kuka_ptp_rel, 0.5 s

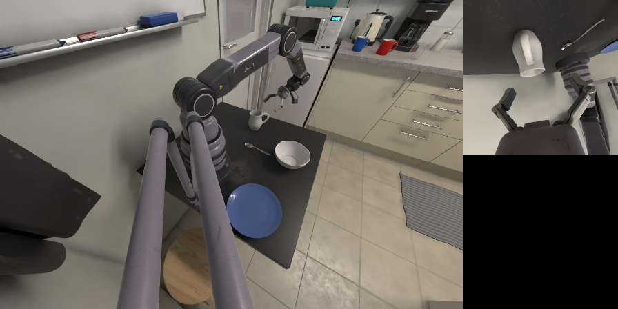R joints -25 70 64 13 97 14, 361 221 137, -78 -12 -61, 13 -99 3, 92. Camera -1 -424 565, 16 65 -75, 97 -25 0

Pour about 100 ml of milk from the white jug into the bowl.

PTP_REL {A1 -1.10, A2 4.89, A3 -8.93, A4 3.88, A5 8.65, A6 1.10}
